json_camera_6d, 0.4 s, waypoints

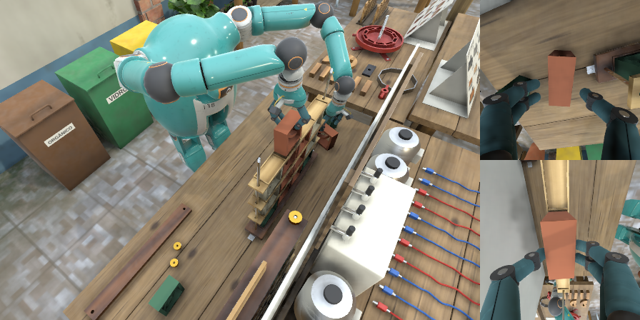R 145 -112 821, 13 54 83, -82 -42 40, 38, tips 0 -28 145, 12 28 146, -12 28 146. L 404 -162 1266, 0 53 85, -81 50 -31, 61, tips 0 39 145, 12 -38 147, -12 -38 147. Base. Camera 1049, -3 -60 -80
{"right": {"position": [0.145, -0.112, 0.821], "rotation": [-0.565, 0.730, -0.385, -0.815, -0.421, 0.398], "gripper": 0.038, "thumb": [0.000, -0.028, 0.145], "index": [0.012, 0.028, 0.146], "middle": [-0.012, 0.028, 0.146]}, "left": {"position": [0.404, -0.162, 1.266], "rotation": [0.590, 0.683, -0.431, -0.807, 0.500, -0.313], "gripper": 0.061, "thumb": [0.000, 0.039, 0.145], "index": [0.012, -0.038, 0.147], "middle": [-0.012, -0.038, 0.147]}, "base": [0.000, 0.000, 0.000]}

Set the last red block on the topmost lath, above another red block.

{"right": {"position": [0.146, -0.110, 0.825], "rotation": [-0.557, 0.737, -0.384, -0.820, -0.411, 0.399], "gripper": 0.023, "thumb": [0.000, -0.007, 0.137], "index": [0.012, 0.010, 0.142], "middle": [-0.012, 0.010, 0.141]}, "left": {"position": [0.405, -0.155, 1.275], "rotation": [0.590, 0.683, -0.431, -0.808, 0.500, -0.313], "gripper": 0.055, "thumb": [0.000, 0.037, 0.145], "index": [0.012, -0.036, 0.147], "middle": [-0.012, -0.036, 0.147]}, "base": [0.000, 0.000, 0.001]}
